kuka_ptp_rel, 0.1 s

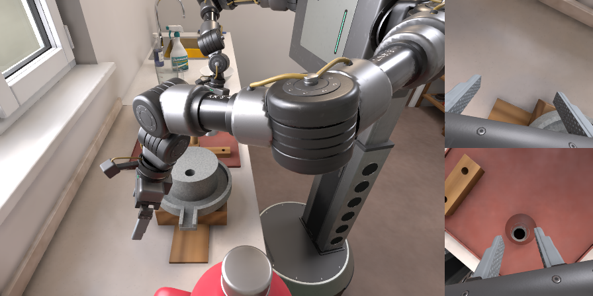R joints 83 48 -122 127 -45 -33 -66, 397 -254 86, 22 19 -96, 66 -75 0, 46. L joints 86 32 -98 83 -63 -20 -43, 667 260 174, 40 0 -92, 0 -100 0, 110. Torso joints 830. Base. Camera 574 677 659, -19 -76 -62, -97 23 0

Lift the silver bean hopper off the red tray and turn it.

R: PTP_REL {A1 -1.12, A2 -0.25, A3 0.11, A4 -1.19, A5 0.99, A6 -0.12, A7 -1.23}
R: GRIP(46.0)
